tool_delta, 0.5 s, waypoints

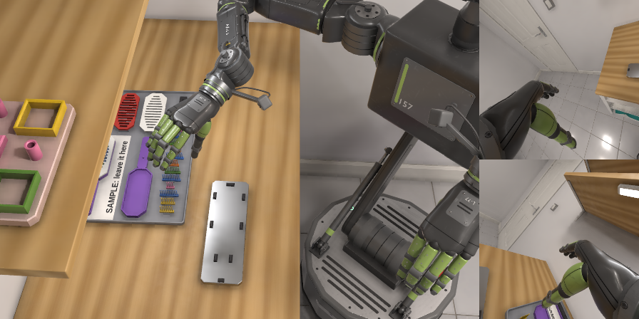R -133 867 679, -40 82 -42, -47 -58 -67, 96, tips 15 -12 123, 21 106 124, 4 106 125, -13 107 122, -28 104 102. L 278 736 393, 0 100 0, 70 0 71, 96, tips 15 12 123, 21 -106 124, 4 -106 125, -13 -107 122, -28 -104 102. Base. Camera 1087, -1 79 61, 100 1 0

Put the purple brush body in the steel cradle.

R473390537548500565500t500500500i500500500m500500500r500500500l500500500 L500500500 B500500500
